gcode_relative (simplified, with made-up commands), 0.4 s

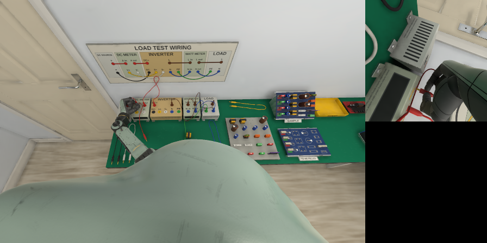R 587 479 86, 87 -39 -31, 42 91 2, 0, tips 21 45 128, 24 67 131, 8 54 75, -14 51 68. Base. Head 15 61. Camera 92 17 902, 46 12 -88, 26 -97 0

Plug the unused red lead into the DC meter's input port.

G91 G1 X-0.8 Y-0.8 Z-2.4
M100 (thumb) -0.1 -0.9 1.0
M100 (index) -0.4 1.1 0.1
M100 (ring) 0.0 1.0 -1.1
